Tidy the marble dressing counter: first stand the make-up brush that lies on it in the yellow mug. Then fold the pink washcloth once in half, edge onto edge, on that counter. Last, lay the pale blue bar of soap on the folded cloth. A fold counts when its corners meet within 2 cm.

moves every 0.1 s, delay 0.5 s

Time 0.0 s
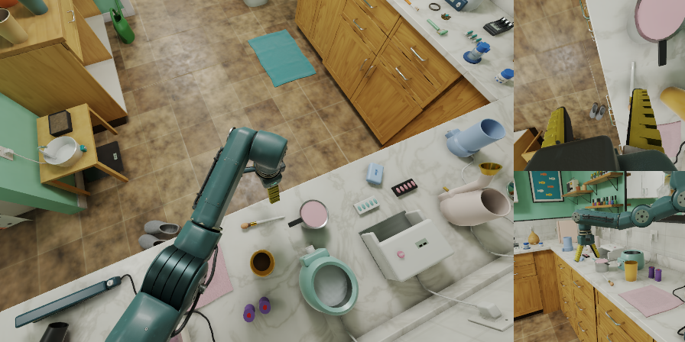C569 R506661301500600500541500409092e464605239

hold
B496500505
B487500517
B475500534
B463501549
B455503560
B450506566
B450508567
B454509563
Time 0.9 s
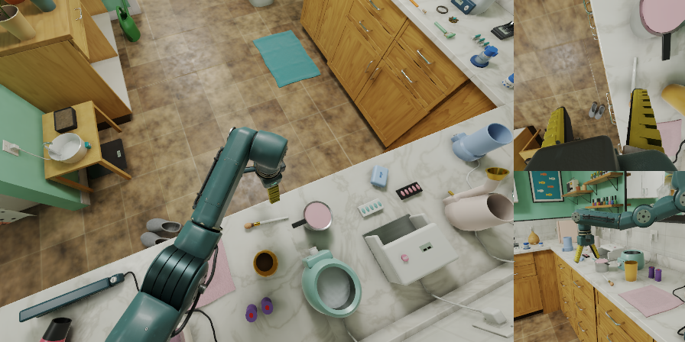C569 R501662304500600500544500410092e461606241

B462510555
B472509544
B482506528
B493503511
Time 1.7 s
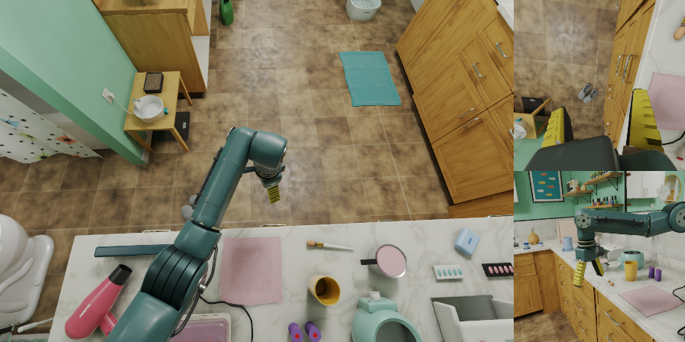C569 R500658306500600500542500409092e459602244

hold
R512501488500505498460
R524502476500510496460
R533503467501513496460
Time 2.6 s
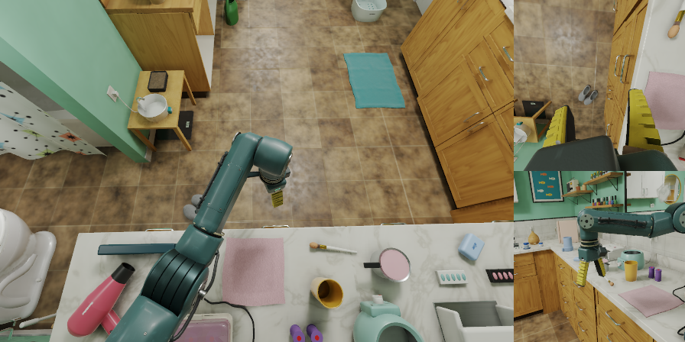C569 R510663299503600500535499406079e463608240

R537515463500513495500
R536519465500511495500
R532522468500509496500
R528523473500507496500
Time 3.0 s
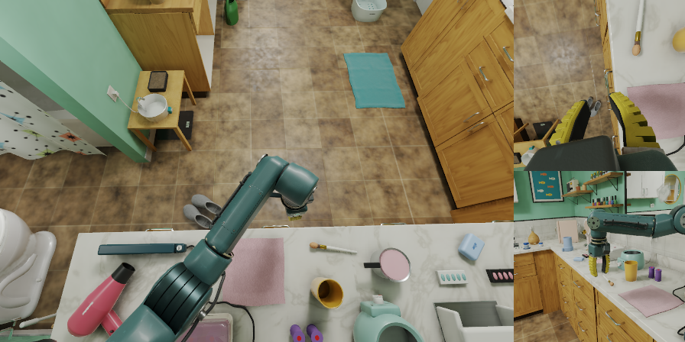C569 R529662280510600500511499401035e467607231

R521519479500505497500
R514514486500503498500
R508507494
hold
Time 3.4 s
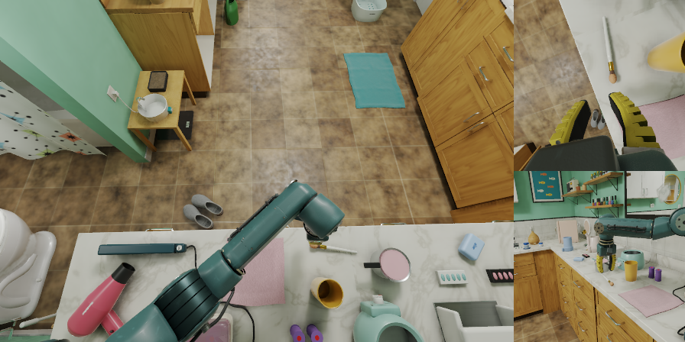C569 R545672265517598498491499400035e470612231

hold
R500512500
R500524500
R500527500
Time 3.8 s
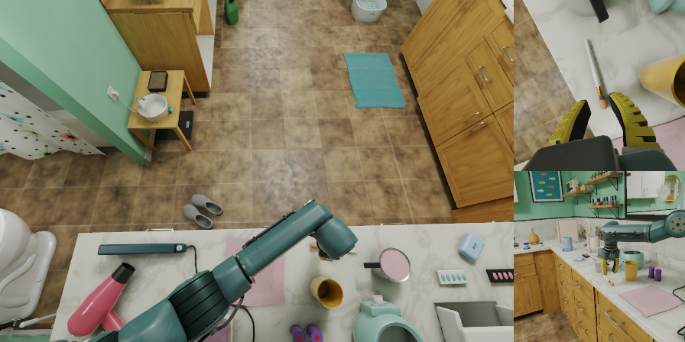C569 R555676254520598497483500401035e475611228

R500522501
R500519501
R500516500500499500500
R500509500
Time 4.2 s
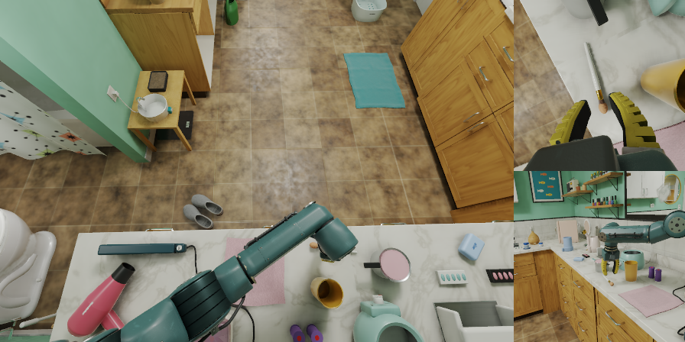C569 R553681257520598497485500401035e473614231

hold
hold
R499502500500500500490
R499502500500500500490
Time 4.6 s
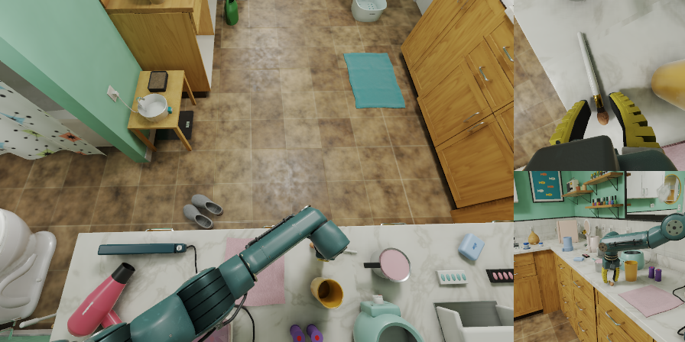C569 R556689254520598497483500401035e477613229

R499502500500500500490
R500502499500500500490
R499502499500500500490
R499502498500500500478
hold
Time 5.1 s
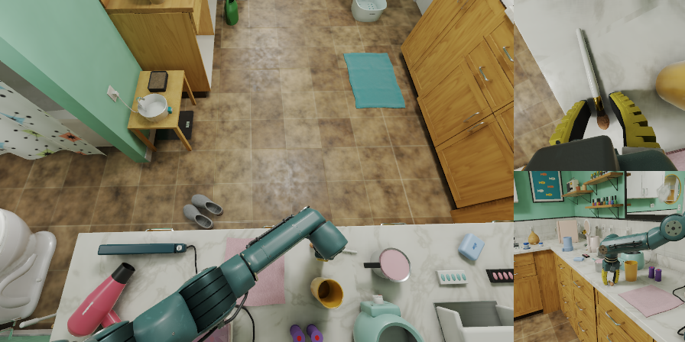C569 R553694258520598497485500401034e475616232

R500501500
hold
hold
hold
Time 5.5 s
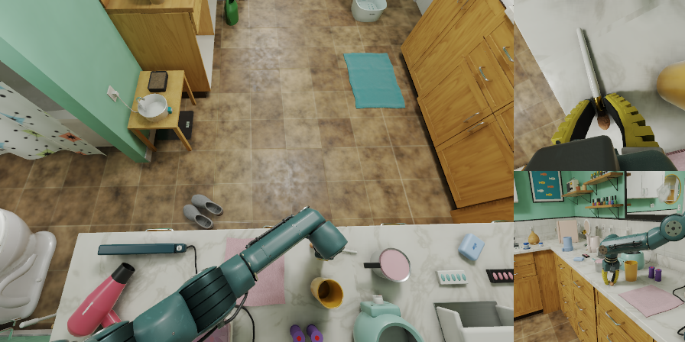C569 R553694258521598497485500401019e475616232

R500486500
R500470500500501500500
R501455500500502501500
R500449499501504503500
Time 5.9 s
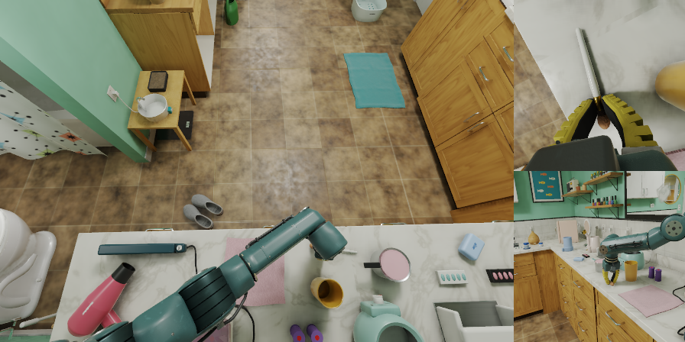C569 R553694257520598497486500401009e475616232

R500451497504510508500
R499457494507517513500
R499463493508520516500
R498468493509521517500
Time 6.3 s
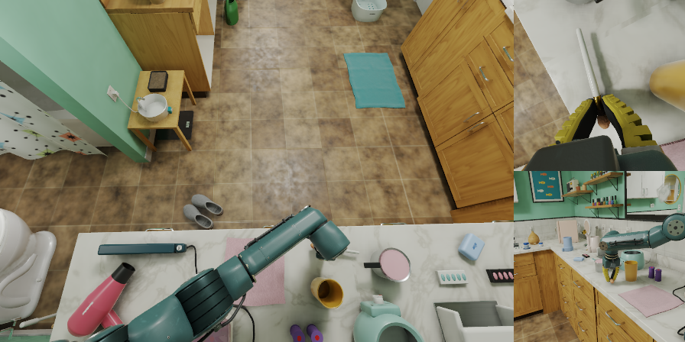C569 R555685253521598497484500401008e476613229

R498472493510521516500
R499474492510521515500
R498477490511521514500
R499479490513520512500
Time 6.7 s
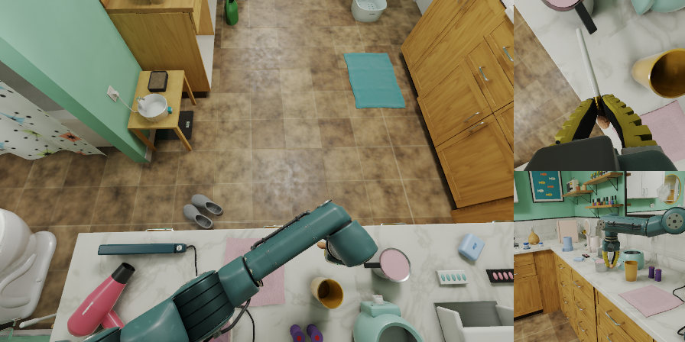C569 R555665252510599501469504405008e478607228

R498483489515520511500
R499484489515520510500
R499487488516520509500
R499488488516520509500
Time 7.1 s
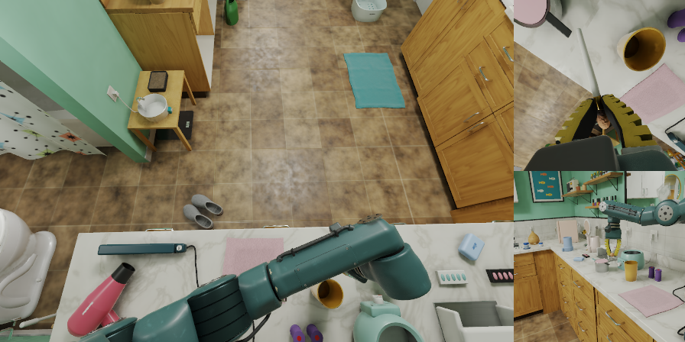C569 R552654252488598518438506422008e486602229

R499490487516521508500
R500491487517521507500
R499492487517520506500
R500492487517520506500
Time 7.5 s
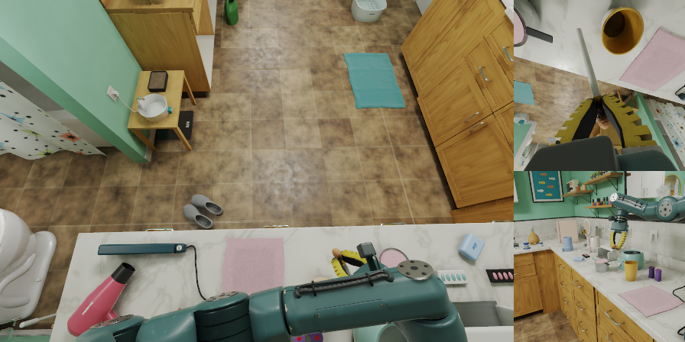C569 R551646247482588543416509446008e486601222

R500493487516519505500
R500494488515517504500
R500496491512514503500
R500497493508510502500
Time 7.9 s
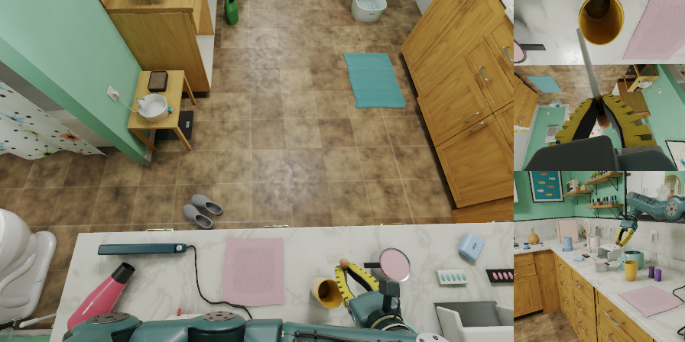C569 R551642242488575565404508474008e483601217

R500499496504505501500
R500500499502502501500
hold
hold
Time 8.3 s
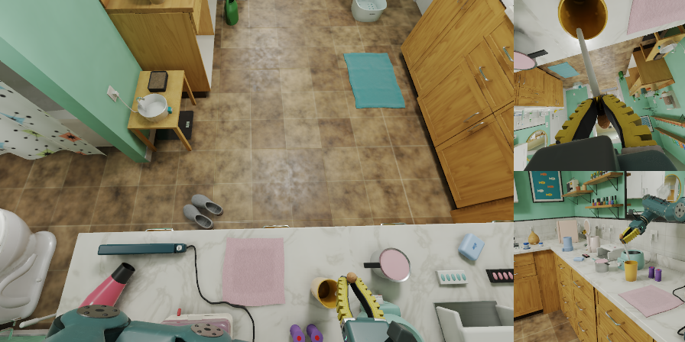C569 R553636233506557582400503505008e478600210

R499515499
R498530498
R497539498
R498541498
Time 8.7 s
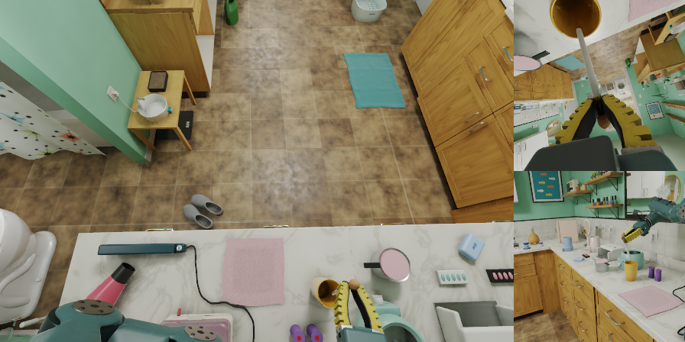C569 R553636231513550586401500515008e475601209

R498537498
R499530498
R500524498
R500519498499500500526
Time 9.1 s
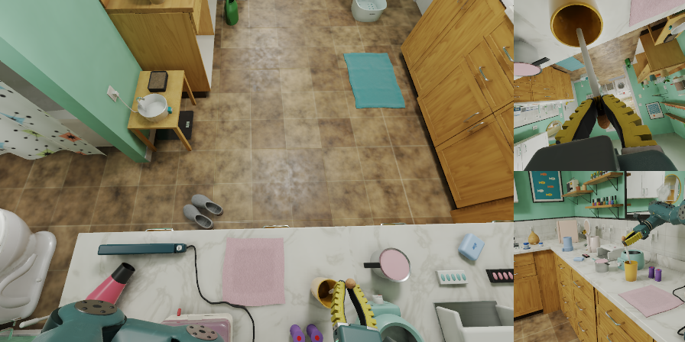C569 R551645235511550586401499513008e474605212

R500510499
R500503499
R500501500
hold
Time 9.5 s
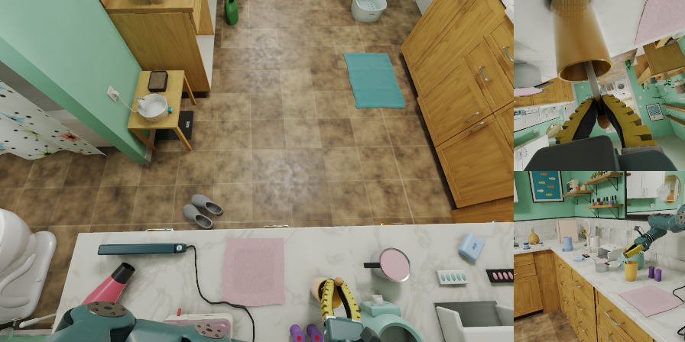C569 R552658230512549586401500514008e477607208

hold
hold
hold
R498490490
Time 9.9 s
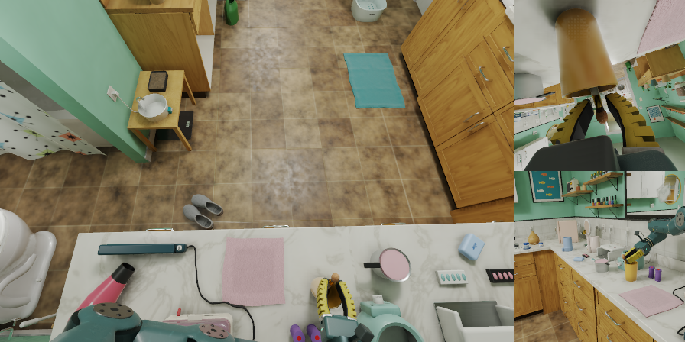C569 R550666233511550586401500513033e477611211

R494482479499499499500
R481482477496493496500
R465488482493486493500
R454499492489481491500
R449509503487477489500
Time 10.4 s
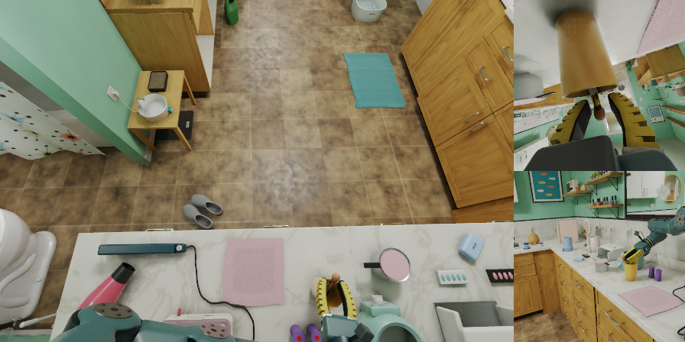C569 R552662228512550586401500514033e479608207

R448514511487474488500
R451516513486474487497
R457517518485473487500
R463517522485473487500
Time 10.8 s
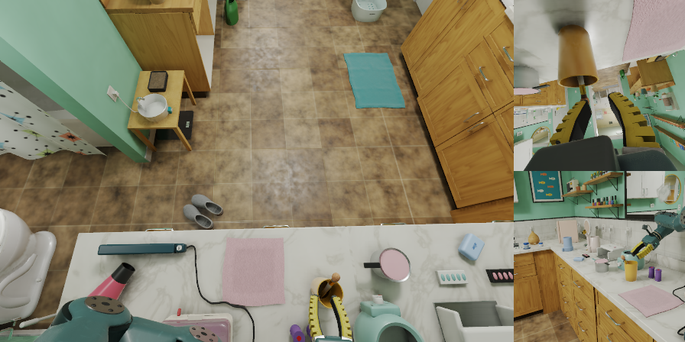C569 R537659224502558581401510495033e469609211

R471516525485474487500
R475516527485474487500
R481516530486474487500
R484517533486474487500
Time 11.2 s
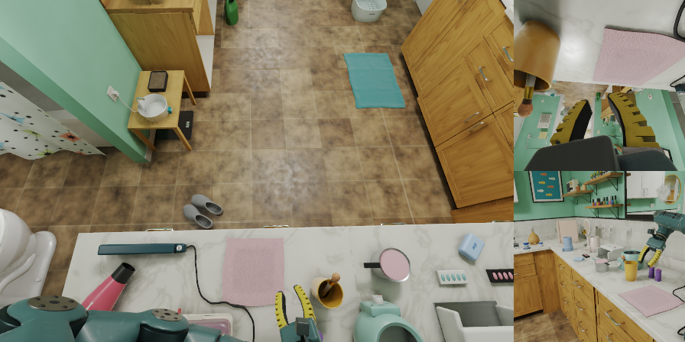C569 R518663226488575565413523456031e454607215

R486516535486474486500
R486516534487475487500
R489514531488478488500
R491512528489480489500
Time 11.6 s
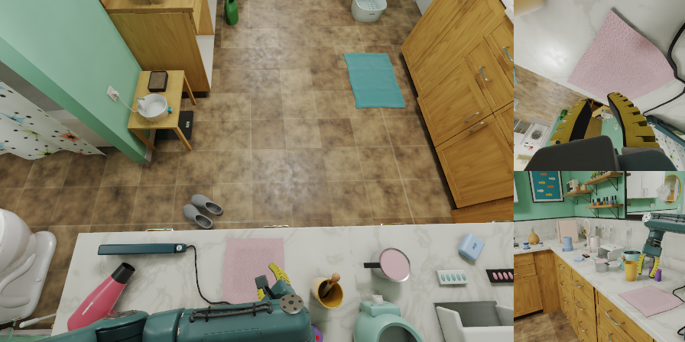C569 R504673241483591539444524421031e440609214

R492509522492484492500
R494507516495489494500
R497504508497494497500
hold
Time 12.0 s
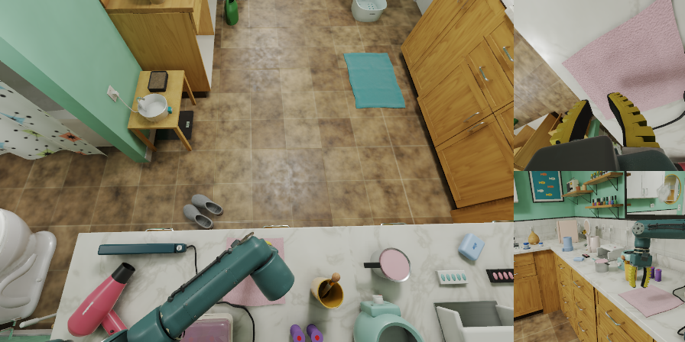C569 R502676251491598517476514404031e442607205

hold
hold
hold
hold
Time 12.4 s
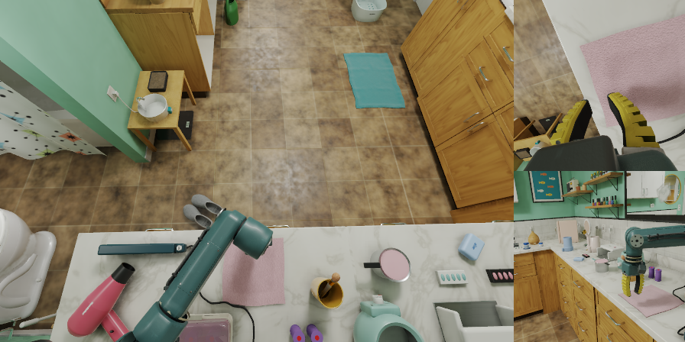C569 R496683263500600503500503400031e446612207

R501500500
hold
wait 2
R500509499
R501518499500501500500
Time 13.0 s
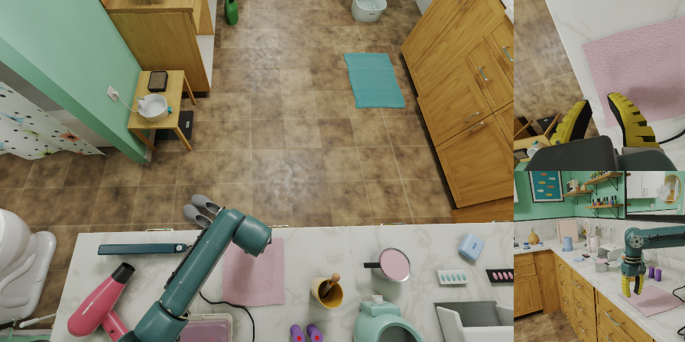C569 R499680260500600503499503400031e448609204

R501520499
R501517500
R500515499
R500513502
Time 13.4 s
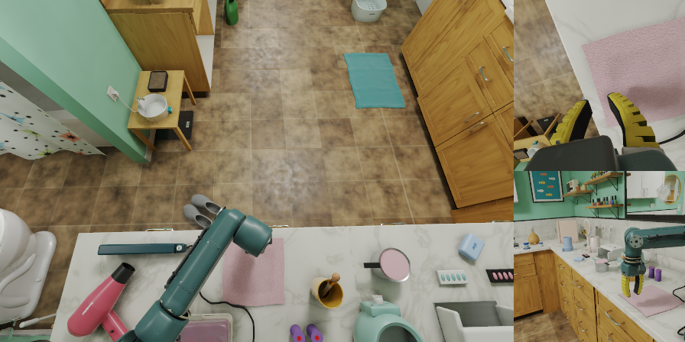C569 R499682260500600503499503400031e448610205

R500508510498500500500
R500504519494500500500
R500506524486500500500
R499507523480500501500
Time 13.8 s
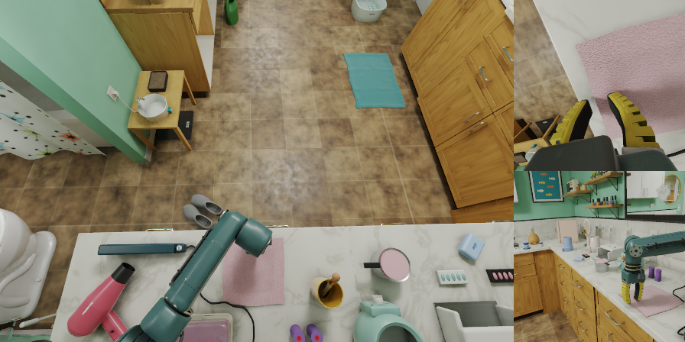C569 R499690259500600503498503400031e449612206

R499507518478500501500
R499507509479500500483
R499504502488500500500
R499502496497500500475
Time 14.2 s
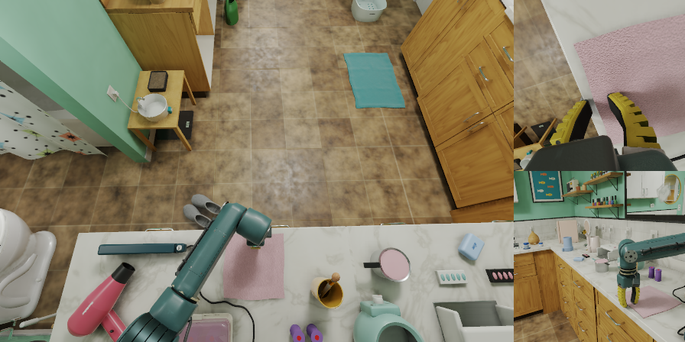C569 R497694269500600491499491400031e453616217

R498501492
R498501496
R499501498500500501500
R499501498500500501500
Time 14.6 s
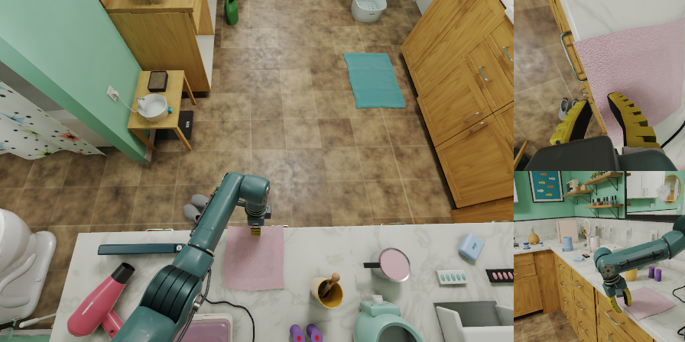C569 R497695274500594465499465406027e459617233

R499500499502500500500
R499497498505500500500
R499489493508500500500
R500481487512500500500
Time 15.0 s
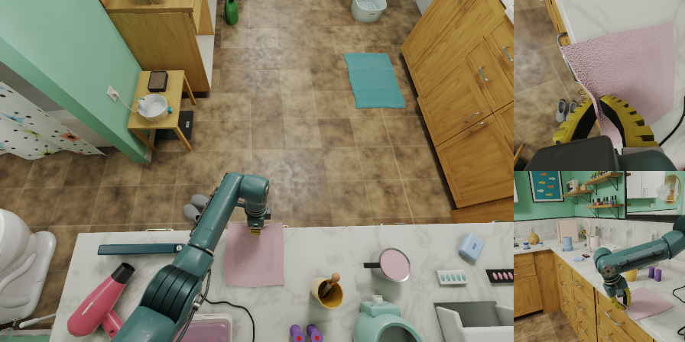C569 R500692269499593464498464407004e461615231

R500477483516500500500
R499478481518500500500
R500482484516500500500
R500488489511500500500
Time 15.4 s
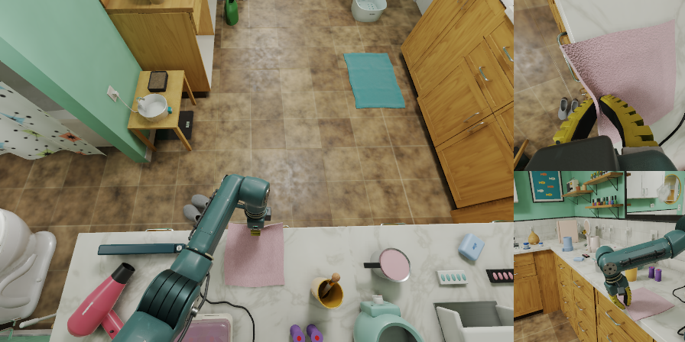C569 R500690267499596471498471404004e459614225

R500494495506500500500
hold
hold
hold
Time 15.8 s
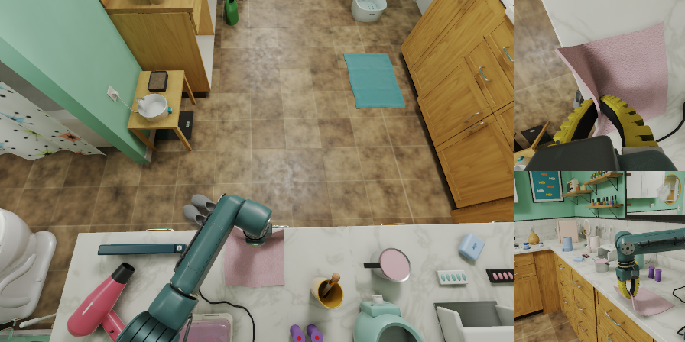C569 R499681260500600495498495400004e451610208

hold
hold
hold
hold
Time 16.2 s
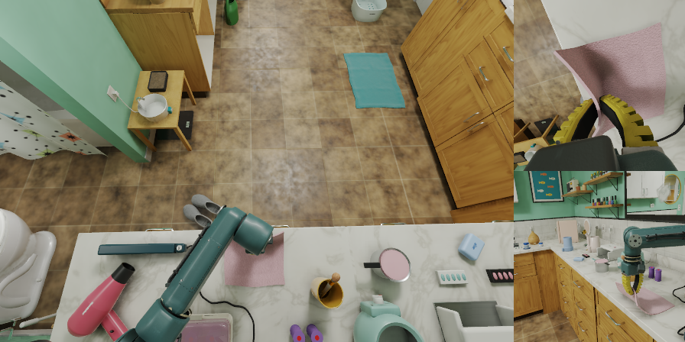C569 R499679259500600500498500400004e449609205

hold
R500499492506500500500
R500498482513500500500
R500499470519499500500
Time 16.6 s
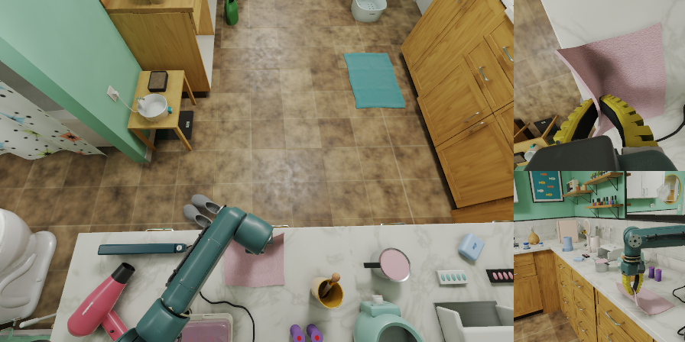C569 R497682262500600500499500400004e447612208

R500499466523499500500
R499506464521500499500
R500512469517500499500
R500515473511500499500
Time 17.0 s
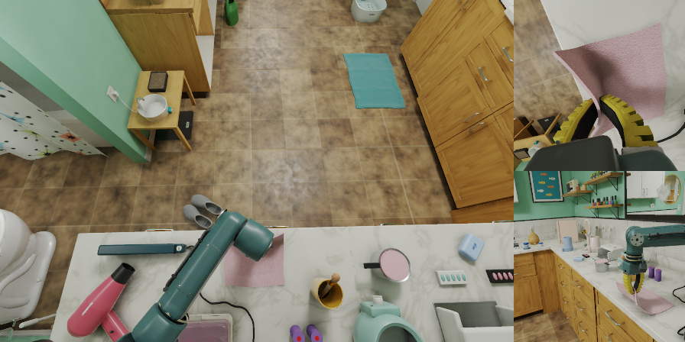C569 R497681258499600509499509400004e442610203

R500515478505500499500
R499515482501500500500
R500512486
R500507492
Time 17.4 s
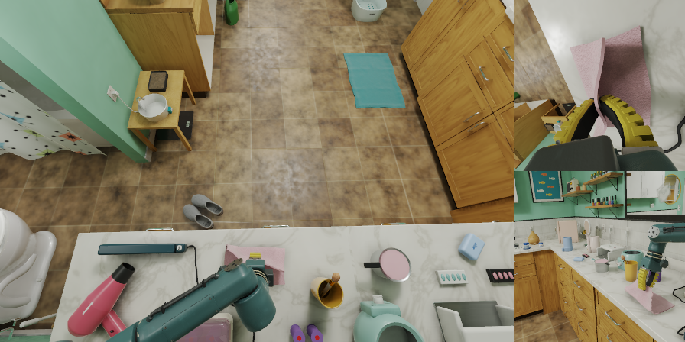C569 R499681242500593537499537407004e430607201

Re495521501
R500501499
hold
R500500499500500500526
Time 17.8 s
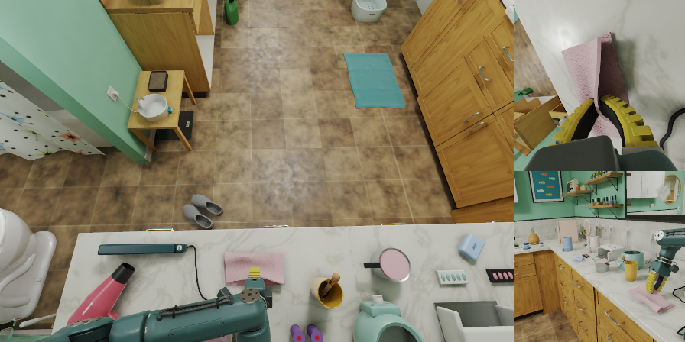C569 R497690236500590544500544410004e426612214

R500499497
R500498495
R500496492
R500494491
R501484492499499500500
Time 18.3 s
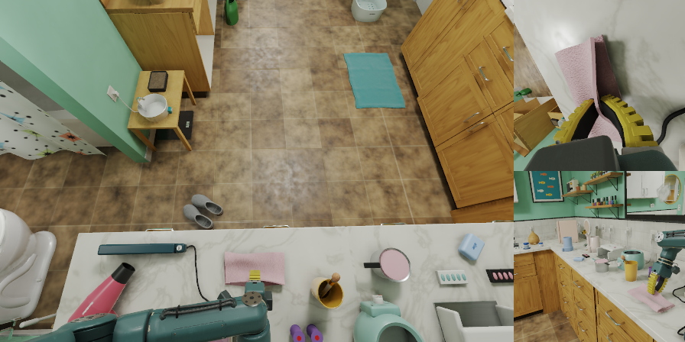C569 R499688232500590544499544410004e428610212

R504474496498496499540
R514473509493487497540
R525477523489479496538
R533482532487474495500
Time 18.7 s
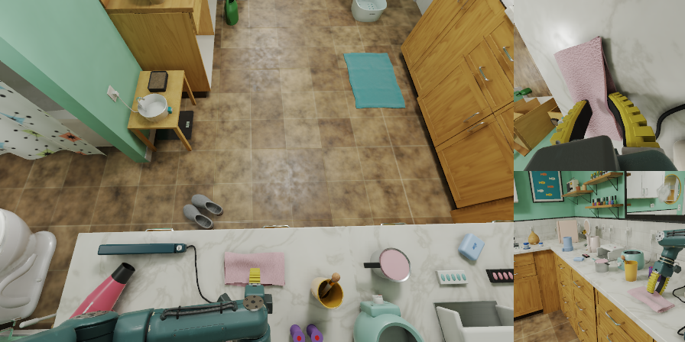C569 R497689232500590544500544410031e426612216

R535487534486473494500
R538489534487475494500
R540490532489478495500
R544491530491481496500
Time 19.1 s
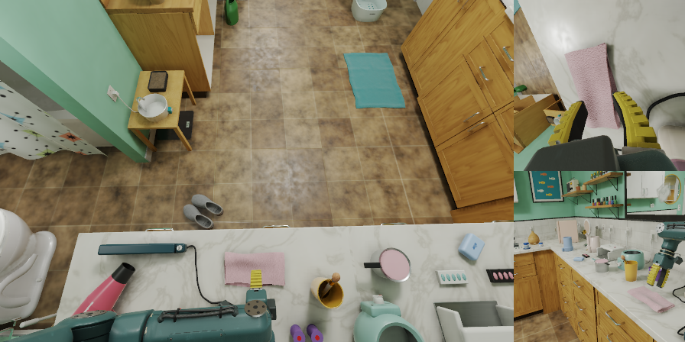C569 R501678229499592539508539408053e429609212

R545492526492484496500
R544493523493487496500
R540494520495490497500
R532495515497493498500
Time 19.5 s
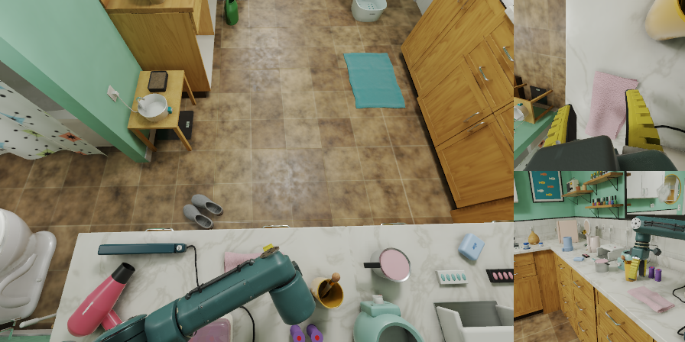C569 R519671245495599516550516415079e453613214

R523496511497495498500
R512498506498497498500
hold
hold
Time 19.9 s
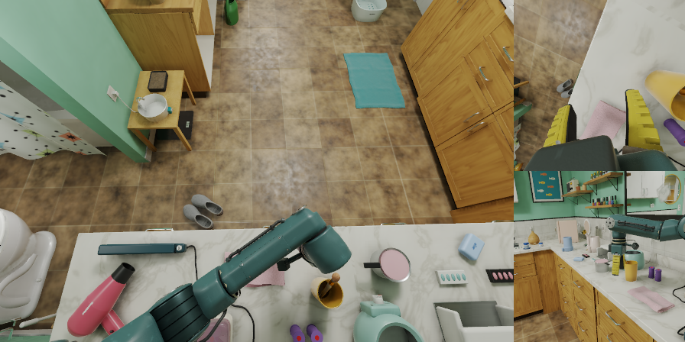C569 R533671258498600504568505427079e466615226

hold
B501499500
B504498500
B510496500
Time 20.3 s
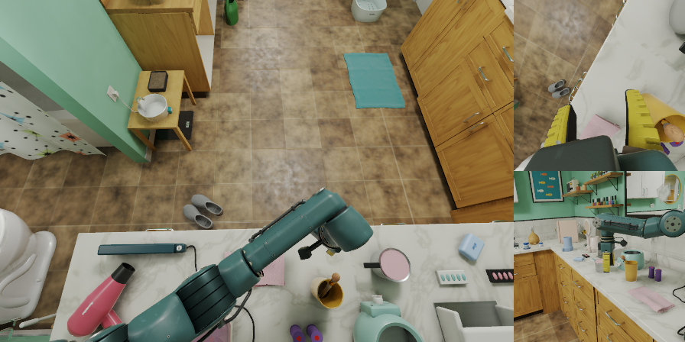C569 R544669263500600500574500433079e475613234

B518493500
B525490499
B532486499
B538484500
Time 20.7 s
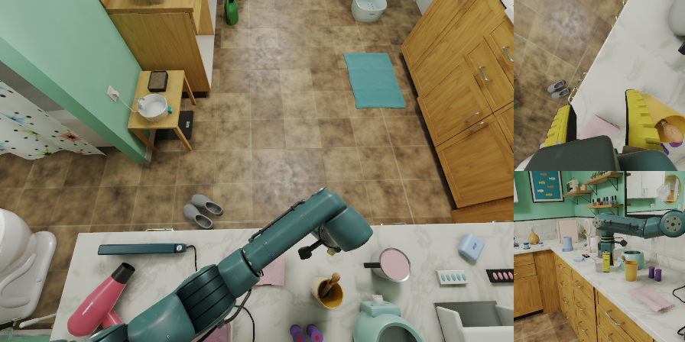C569 R547667259500600500573500432079e478611231

B544482500
B549479500
R501500499 B554478499
B558477499
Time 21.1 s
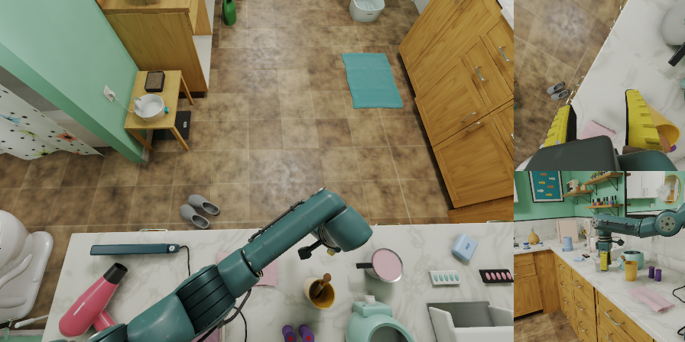C569 R544667259500600500573500432079e475611230

B561474500
B563473500
B565474499
B565474499
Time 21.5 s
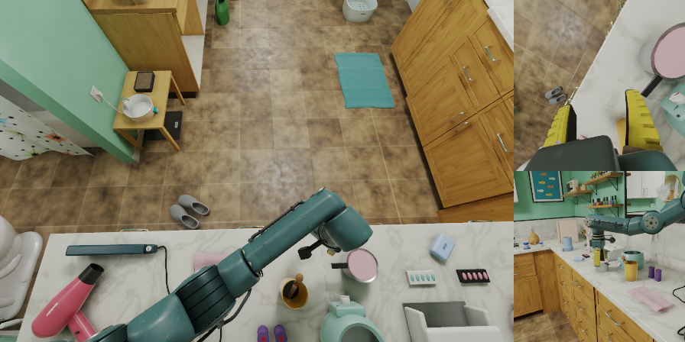C569 R553671262500600500574500432079e488615232

B565473500
B564473500
B562474499
B559476499
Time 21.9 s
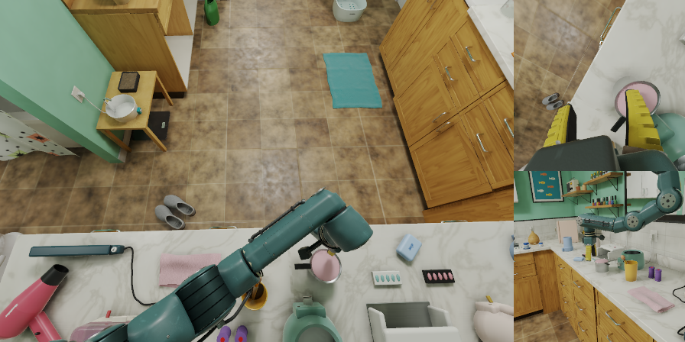C569 R551668261500600500574500432079e486612232

B556477500
B552479500
B547481499
B541483499
